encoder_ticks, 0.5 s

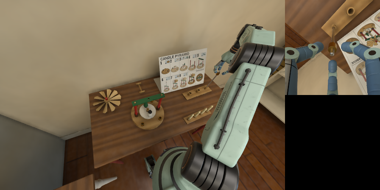R joints 53 51 48 5 78 -71, 394 -527 219, -2 0 -100, 95 30 -1, 38, tips 0 -27 147, 23 13 147, -23 14 147. Torso joints 284. Base. Camera 41 186 725, 55 -19 -82, -33 -94 0
2649,2629,2589,2109,2933,1239,38,0,-27,147,23,13,147,-23,14,147,284,0,0,2048

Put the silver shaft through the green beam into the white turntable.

2646,2634,2618,2110,2897,1238,34,0,-25,147,22,13,147,-21,12,146,284,0,0,2048
